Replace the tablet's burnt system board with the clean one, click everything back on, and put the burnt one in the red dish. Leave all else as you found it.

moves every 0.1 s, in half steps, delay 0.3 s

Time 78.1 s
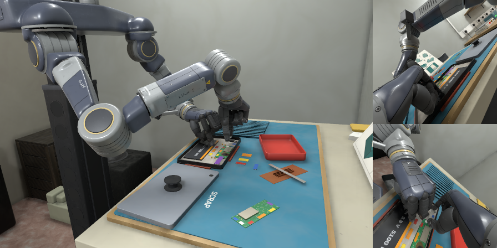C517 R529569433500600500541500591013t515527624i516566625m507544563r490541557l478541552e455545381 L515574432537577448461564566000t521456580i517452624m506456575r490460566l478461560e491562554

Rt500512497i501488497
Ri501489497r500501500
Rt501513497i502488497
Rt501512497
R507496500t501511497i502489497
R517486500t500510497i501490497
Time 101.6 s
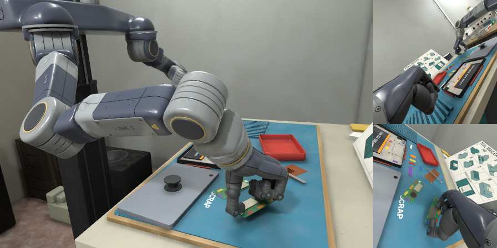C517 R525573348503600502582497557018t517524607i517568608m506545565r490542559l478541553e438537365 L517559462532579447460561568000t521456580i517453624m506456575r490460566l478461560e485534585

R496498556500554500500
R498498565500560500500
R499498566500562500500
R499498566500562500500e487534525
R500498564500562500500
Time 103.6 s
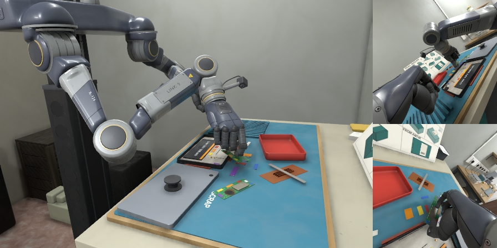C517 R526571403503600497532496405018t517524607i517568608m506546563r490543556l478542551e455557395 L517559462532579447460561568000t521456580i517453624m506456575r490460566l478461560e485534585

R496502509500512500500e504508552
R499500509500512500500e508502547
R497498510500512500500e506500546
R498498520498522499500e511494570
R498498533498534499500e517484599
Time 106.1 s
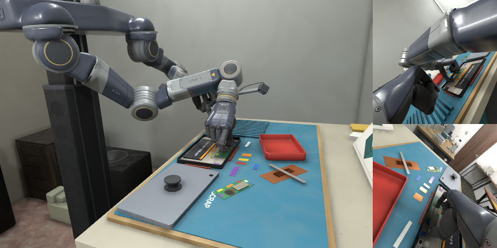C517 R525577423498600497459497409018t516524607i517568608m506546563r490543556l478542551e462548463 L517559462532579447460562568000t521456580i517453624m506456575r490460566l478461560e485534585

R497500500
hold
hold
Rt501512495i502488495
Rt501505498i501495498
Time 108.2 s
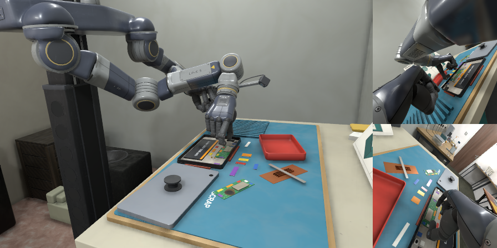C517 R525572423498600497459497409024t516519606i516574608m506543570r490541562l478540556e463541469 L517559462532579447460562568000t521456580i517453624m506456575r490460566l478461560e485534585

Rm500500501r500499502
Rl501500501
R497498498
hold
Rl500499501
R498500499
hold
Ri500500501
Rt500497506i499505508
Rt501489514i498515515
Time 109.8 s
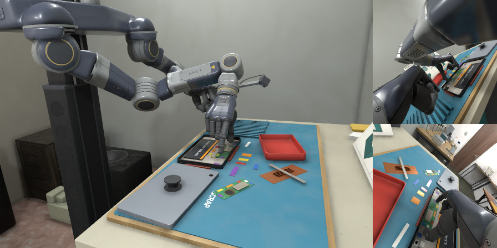C517 R525572423498600497459496409059t517498624i515601624m506544574r490540566l478539560e463541469 L517559462532579447460562568000t521456580i517453624m506456575r490460566l478461560e485534585

R498486496500494500500t499510501i500495501e500490510
R499474492500486500500t500517501i500489501e497484518
R501480486500470500500t500516501i500487501e485500514
R504494478500454500500t500513500i500487500e475522507
R504500474502446501500t500514500i500487500
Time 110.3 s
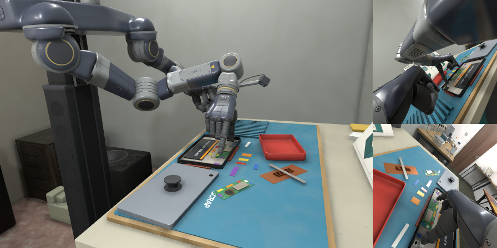C517 R525571422498600497460496408068t515491623i515604624m506544574r490540566l478539560e463541470 L517559462532579447459561568000t521456580i517453624m506456575r490460566l478461560e485534585

R504500474503444500500t500514500i500487500
R504500474501442498500t500513500i500487500
R504500474500442500500t500509500i500488500
R505498472500442500500t500508500i500488500
R505498472502442501500
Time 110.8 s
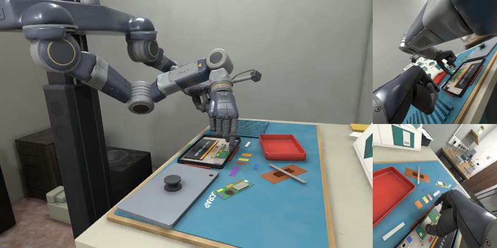C517 R527568417499600498502498400032t515515624i515582625m506544574r490540566l478539560e457545471 L517559462532579447460562568000t521456580i517453624m506456575r490460566l478461560e485534585

R503500472502442501500t501504499i501494499l501500499
R503500472501442498500t500501500i500497500l501500500
R504500471500442500500t500503499i500496499
R505498472502442501500t500510497i501489497m500500498r500500498l500501498
R504498474502444501500t499500500i499500500m500500501r500500501l500501500
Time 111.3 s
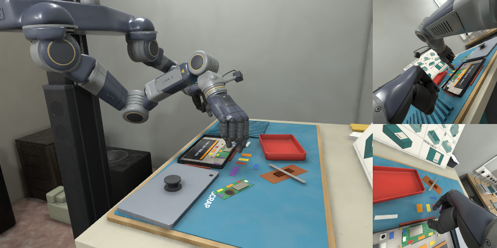C517 R529568409500600499555499416013t515527624i515566625m506543574r490540566l479539559e454552468 L517559462532579447460562568000t521456580i517453624m506456575r490460566l478461560e485534585

R503500475501450498500t501505499i501496499m500500499r500500499l500500499
R502508484501462498500t500497502i499505502m500500501r500500501l500500501
R500512490500478500500t500503500i500497500
R498508496500490500500t500497501i499504501
hold
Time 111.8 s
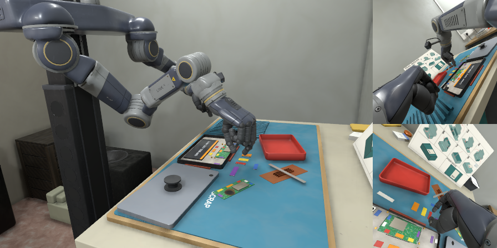C517 R530569402500600500590500456006t515532623i516561624m506543574r490540566l479539559e459554459 L517559462532579447460562568000t521456580i517453624m506456575r490460566l478461560e485534585

hold
R498500499
R498502499
R498508499500506500500
R499514502500510500500
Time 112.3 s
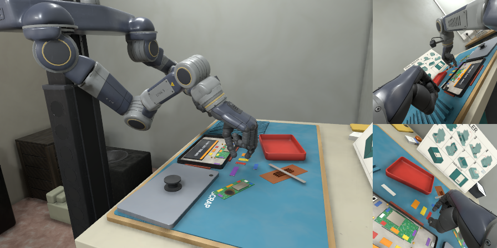C517 R531570401500600500594500465008t515530624i515563625m507544574r490540566l478539559e459555457 L517559462532579447460562568000t521456580i517453624m506456575r490460566l478461560e485534585

R499516502
R497516500
hold
hold
R498504499
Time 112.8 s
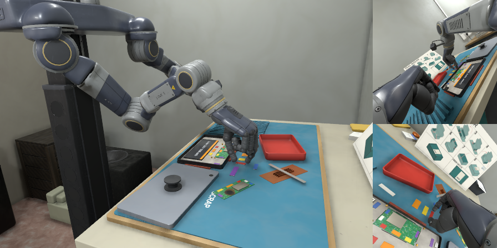C517 R531574401500600500592500461009t515530624i515564625m507544574r490540566l478539559e458556457 L517559462532579447460562568000t521456580i517453624m506456575r490460566l478461560e485534585

Ri500500501
Rt499503501i500498501
Rt500504500i501496500
Rt500505500i501495500
Rt500503499i500497499
Rt501508498i501494498m500500499r500500499
Rt501511497i501490497m500500497r500500497l501500497
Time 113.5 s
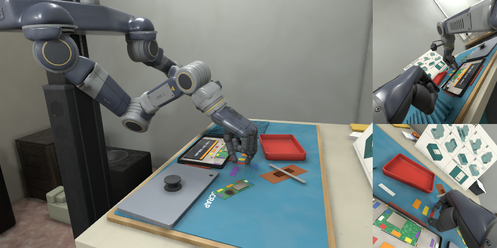C517 R531574401500600500592499461007t515531625i515562626m507543574r490540566l478539559e457556457 L517559462532579447460562568000t521456580i517453624m506456575r490460566l478461560e485534585

Rt501512497i502490497
Rm500500497r500500497
Rm500500497r500500497l501500498
Rm500500497l500500498
Rm500500497r500500497l500500498
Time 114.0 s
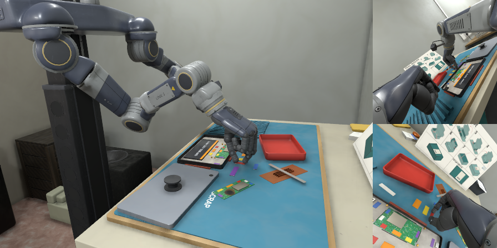C517 R531574401500600500592500461002t515534624i516557625m507544572r490540563l479539557e457556457 L517559462532579447460562568000t521456580i517453624m506456575r490460566l478461560e485534585

R498496499m500500497l500500498
R498486499m500500497r500501497l500501498
R498476499
R496472499m500500497r500501498l500501498
R496482499500502500500
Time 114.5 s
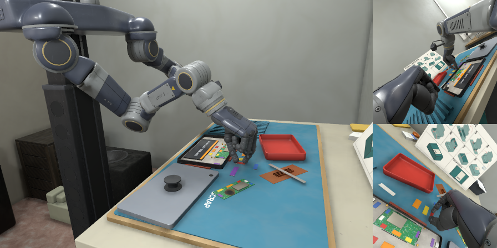C517 R531574401500600500592500461001t515535624i517557625m507544567r490540560l479540554e457556457 L517559462532579447460562568000t521456580i517453624m506456575r490460566l478461560e485534585

hold
R498498499m500501499r500501499l500501499
hold
R496498502
R493496517r499501499
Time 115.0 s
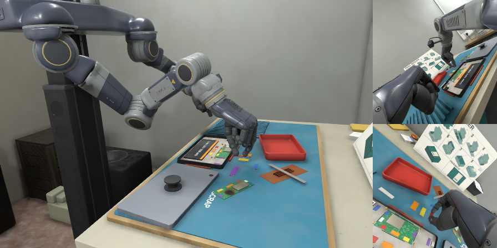C517 R531569401500600500592500460001t515535624i517557625m507544563r490541557l478541551e459554458 L517559462532579447460562568000t521456580i517453624m506456575r490460566l478461560e485534585

R485496534e482502522
R482496546
R479498554
R472500569500502500500
R469500581
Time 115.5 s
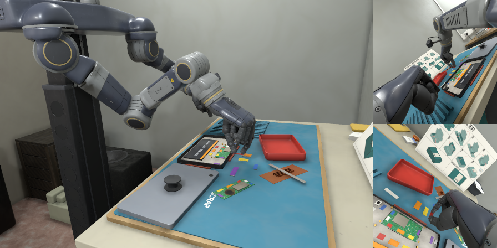C517 R530568405500600500592500461001t515535624i517557625m507545563r490543556l478542551e457555460 L517559462532579447460561568000t521456580i517453624m506456575r490460566l478461560e485534585

R472498576
R478500558502502501500
R487512532
R495522511e480508503
R497520500
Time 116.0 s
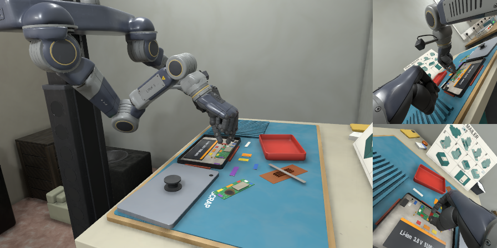C517 R523568424500600499591500460001t515535624i517557625m507545563r489543556l478542551e444559467 L517559462532579447460562568000t521456580i517453624m506456575r490460566l478461560e485534585

R497514500
R497512500
R497512500
R498510499
hold
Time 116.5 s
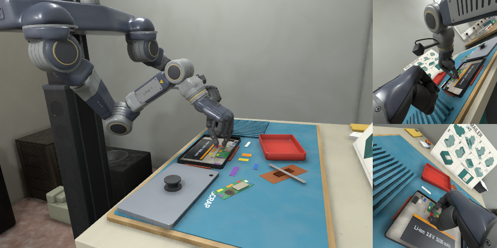C517 R522573429500600500591500459001t515535624i517557625m507545563r489543556l478542551e439561468 L517559462532579447460561568000t521456580i517453624m506456575r490460566l478461560e485534585

hold
R497504500t502509497i501492497m500500501r500500501l500500501
R497500500t501503499i500498499m500498503r500499504l501499504
Rt501497500i499504500m500500506r501498508l501498506
R497496500t501495500i499506500m500499506r500499505l501498506
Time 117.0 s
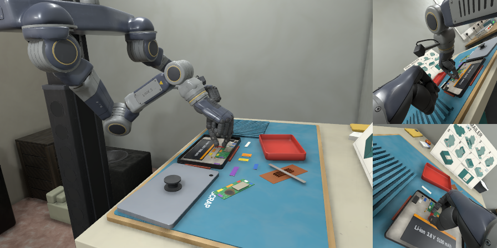C517 R522573428500600500591500459001t515535624i517557625m507545563r489543556l478542551e438562467 L517559462532579447460562568000t521456580i517453624m506456575r490460566l478461560e485534585

R497486500t501494501i499507501
R500476497m499500502r500500502l501499503
R508474489i499501500m499500502l500500502
R519478477500496500500t499500500m500500502r500500502
R535488461500494500500t500501500m500500502r500500502l500500501
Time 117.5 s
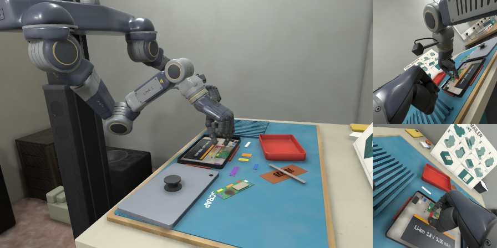C517 R522571429500600500591500459008t515530624i516563625m507543570r490541563l479539558e439561468 L517559462532579447459562568000t521456580i517453624m506456575r490460566l478461560e485534585

R551494450500494497500m500500502
R553498447500492497500m500500502r500499501e557474479
R547502452500492500500m500500502
R531510468
R514518483
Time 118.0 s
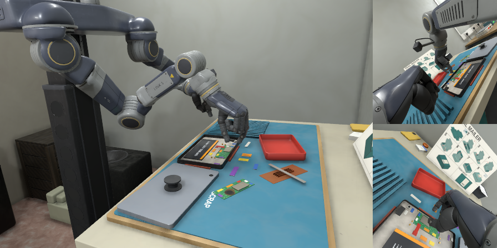C517 R531567419500600500593500463009t515530625i515564625m506543573r490541566l478539560e451556466 L517559462532579447459562568000t521456580i517453624m506456575r490460566l478461560e485534585

R502514494
hold
hold
R498500499
hold
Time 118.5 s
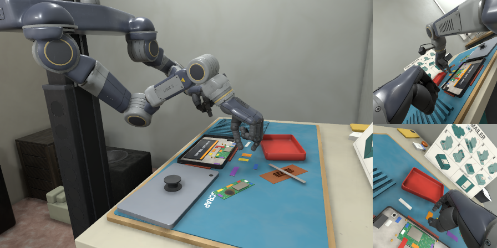C517 R538570413499600500594501465009t515530625i515564625m506543574r490540566l478539560e458553462 L517559462532579447460562568000t521456580i517453624m506456575r490460566l478461560e485534585

R497508498
R497516498
R498518499
R498514499
hold
hold
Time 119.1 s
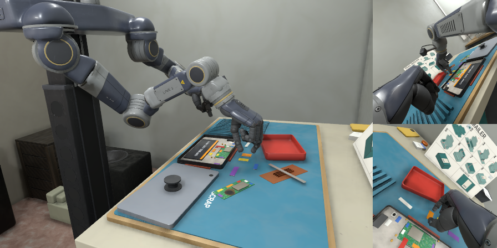C517 R538572413500600500594500465009t515530625i515564625m506543574r490540566l478539560e457554461 L517559462532579447460562568000t521456580i517453624m506456575r490460566l478461560e485534585

hold
Rt500506499i501496500
hold
Ri500496500
Rt500503500i500495500
Rt500502499i500496499l500500499
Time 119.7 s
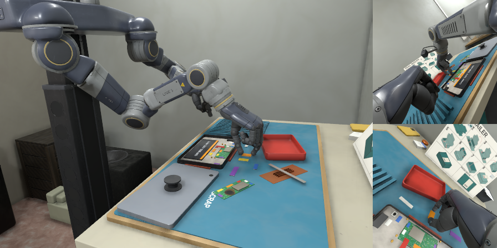C517 R538574413500600500594500465008t515530625i515563625m506543574r490540566l478539560e456555461 L517559462532579447460562568000t521456580i517453624m506456575r490460566l478461560e485534585

Rt501507498i502491497m500500497r500500498l501500498
Rt501511497i502488496r500500497l501500497
Rm500500497r500500497
Rm500500497r500500497l501500497
Rm500500497r500500497
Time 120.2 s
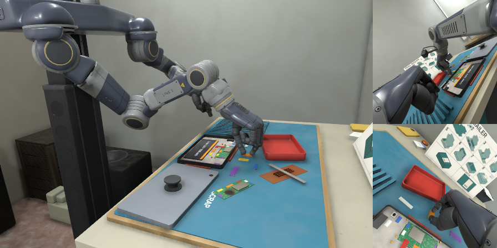C517 R538574413500600500594500465000t515536624i516559625m506543574r490540565l479539559e456555461 L517559462532579447460562568000t521456580i517453624m506456575r490460566l478461560e485534585

Ri502489496m500500497r500500497l501500498
Rm500500497r500500497l500500498
R496500499
R496490499m500500497r500501497l500501498
R498480499
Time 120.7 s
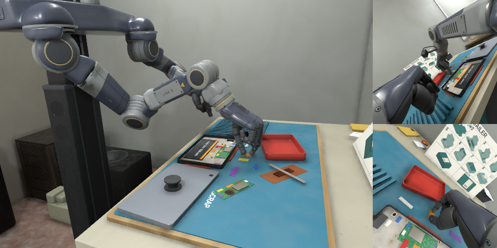C517 R538574413500600500594500465000t515536624i516559625m506544569r490540561l479539555e456555461 L517559462532579447460562568000t521456580i517453624m506456575r490460566l478461560e485534585

R498472499m500500497
R497476500m500501498r499501499l500501499
hold
hold
R497498498m500501499r500502499l500501499
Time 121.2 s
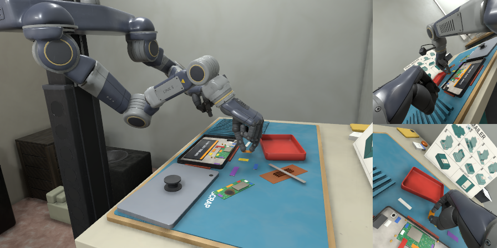C517 R538570413500600500594500465000t515536624i516559625m507544565r490540557l479540552e458553461 L517559462532579447459562568000t521456580i517453624m506456575r490460566l478461560e485534585

hold
R488498503
R475496511e482506514
R456496520500506500500e469512519
R442498525500512500500e453522520
R436498528500514500500e446524520
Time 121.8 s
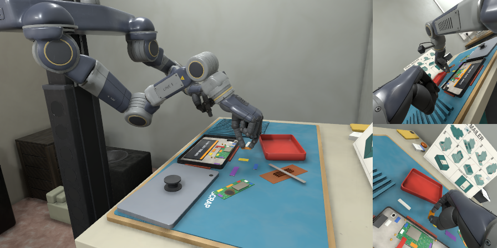C517 R537569413500600500594500465001t515536624i516559625m507546563r490543556l478542551e458553462 L517559462532579447460561568000t521456580i517453624m506456575r490460566l478461560e485534585

R436498528500514500500e446524517
R449506523500510500500e453522510
R472518512502506501500e468516499
R490520503
R498516499
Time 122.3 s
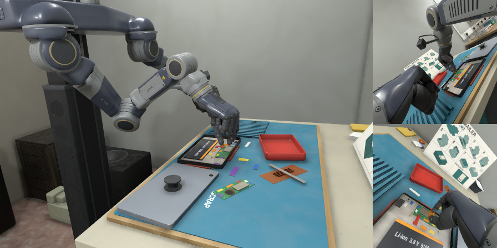C517 R522568421500600500590499456001t515536624i516559625m507546563r490543556l478542551e445559467 L517559462532579447460562568000t521456580i517453624m506456575r490460566l478461560e485534585

R498514499
R497514500
R497512500
hold
hold
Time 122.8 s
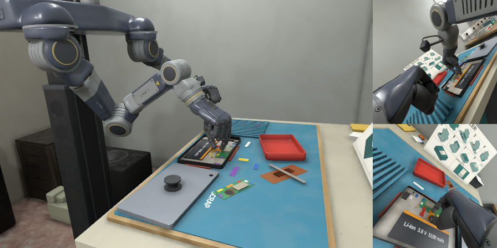C517 R519573422500600500589500454001t515536624i516558625m507546562r490543556l478542551e439562466 L517559462532579447460561568000t521456580i517453624m506456575r490460566l478461560e485534585

R498506499
R498500499t501507498i500493498m500499503r500499502l500499501
Rt501499499i500500499m500500504r500499503l501499503
R496498499t501494500i499505500m500499509r500498508l501498507
R496486499t501494500i499506500m500499505r500499505l500499504
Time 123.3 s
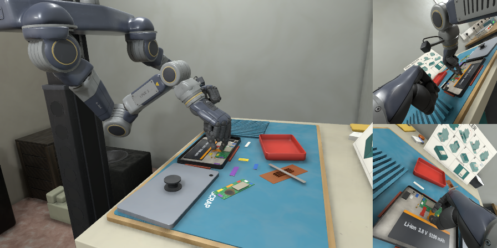C517 R519573422500600500589500454001t515536624i516558625m507546563r490543556l478542551e439562466 L517559462532579447460562568000t521456580i517453624m506456575r490460566l478461560e485534585

R500474497t500494501i499505501m500500503
R508472489498498499500t500498500m499500502r500500502l500500502
R518478478498494499500
R535488461500490500500m500500502r500500502
R549496446500488500500i500499500m500500502r500500502l500500501e566472481
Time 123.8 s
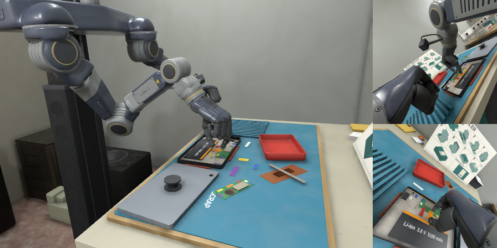C517 R519569422500600500589500454009t515530624i515564625m507544570r490541563l478540556e442560467 L517559462532579447460562568000t521456580i517453624m506456575r490460566l478461560e485534585

R549500442501488498500e563472474
R545502448501488498500e551478470
R529510467500492500500m500500501l501499501
R513518482498496499500
R503514492
